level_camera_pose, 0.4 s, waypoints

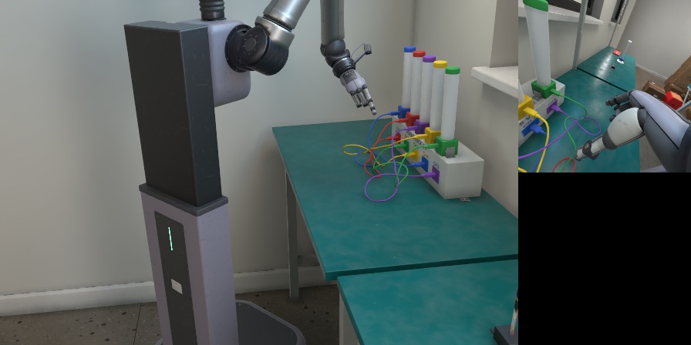R 284 426 1471, 46 89 -1, -1 0 -100, 58, tips 14 -8 104, 13 88 104, 5 37 63, -8 34 55. Base. Camera 653, -2 38 92, 100 5 0
R571607618546589499499500400058t500500500i500500500m500500500r500500500 B500500500

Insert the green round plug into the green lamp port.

R570606619546589500499500400060t499498499r500500499
